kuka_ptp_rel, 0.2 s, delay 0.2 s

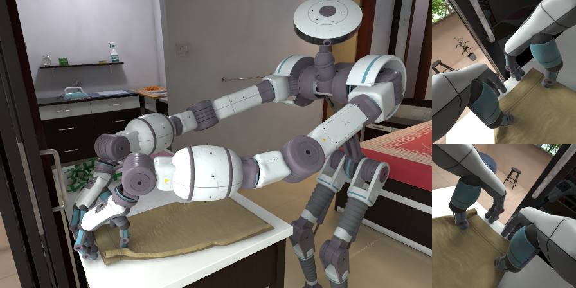R joints 102 13 -68 40 69 -55 7, 1033 -56 887, -8 10 -99, 95 32 -5, 58, tips 21 19 153, 30 97 154, 6 97 154. L joints 95 7 -41 38 47 -63 2, 1036 45 887, -9 -12 -99, -95 31 5, 57, tips 21 -19 153, 30 -96 155, 6 -96 154. Torso joints 437. Base. Camera 1151 805 1394, -50 -81 -30, -84 54 -3

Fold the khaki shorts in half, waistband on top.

R: PTP_REL {A1 -0.15, A2 -0.21, A3 0.05, A4 -0.40, A5 -0.02, A6 0.21, A7 -0.22}
R: GRIP(57.4)
L: PTP_REL {A1 -0.10, A2 -0.11, A3 0.02, A4 -0.33, A5 -0.01, A6 0.29, A7 -0.18}
L: GRIP(56.8)
